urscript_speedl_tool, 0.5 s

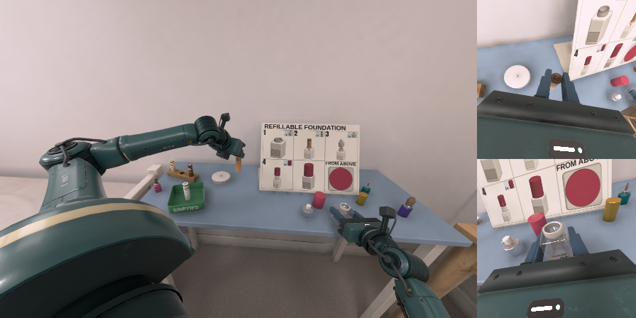R 355 413 407, -3 21 98, 100 0 3, 44. L 0 267 554, 41 65 64, 84 -1 -54, 20. Base. Head 44 27. Camera 1212, 0 46 89, 100 0 0

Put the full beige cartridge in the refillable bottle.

speedl(in_tool([0.000, 0.000, 0.000, 0.00, 0.00, 0.00]), a=5) # right
rq_move(207) # right
speedl(in_tool([0.024, 0.242, 0.035, -0.32, 0.00, 0.30]), a=5) # left
rq_move(231) # left
set_base([0.000, 0.000, 0.000])
set_head([0.00, 0.00])
